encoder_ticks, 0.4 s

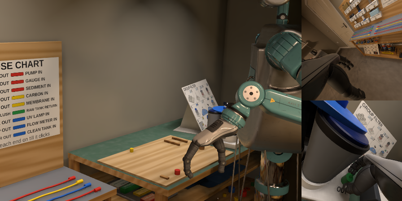R joints -14 32 79 48 57 -55 -61, 82 -747 62, 4 -1 -100, 79 -61 3, 37, tips 15 21 124, 24 73 125, 7 73 125. L joints -49 41 51 136 42 -73 34, 249 500 277, 0 0 -100, -87 -50 0, 77, tips 15 -1 124, 24 -93 126, 7 -93 126. Torso joints 487. Base. Camera 237 1463 658, 16 -96 -21, -98 -17 3
1883,2418,2945,2594,2696,1420,1355,37,15,21,124,24,73,125,7,73,125,1490,2510,2632,3600,2528,1219,2439,77,15,-1,124,24,-93,126,7,-93,126,487,0,0,2048

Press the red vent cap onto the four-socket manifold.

1824,2387,2971,2851,2650,1273,1533,37,15,21,124,24,73,125,7,73,125,1490,2511,2634,3601,2530,1218,2439,77,15,-1,124,24,-94,126,7,-93,126,487,0,0,2048
